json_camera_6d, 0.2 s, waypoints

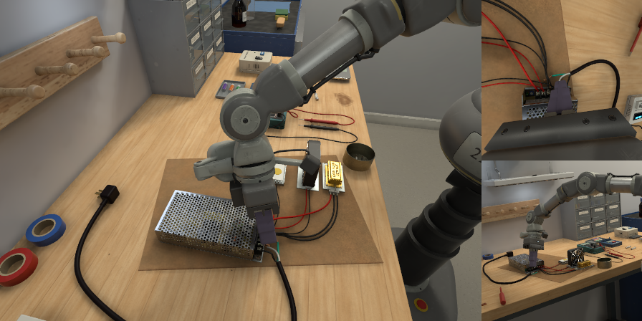R 48 135 468, 19 91 37, 4 37 -93, 0. Camera 1360, -1 -73 -69
{"arm": {"position": [0.048, 0.135, 0.468], "rotation": [0.981, -0.191, -0.036, 0.038, 0.371, -0.928], "gripper": 0.000}}

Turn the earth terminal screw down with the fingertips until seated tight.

{"arm": {"position": [0.049, 0.139, 0.471], "rotation": [0.985, -0.094, -0.146, -0.102, 0.368, -0.924], "gripper": 0.000}}
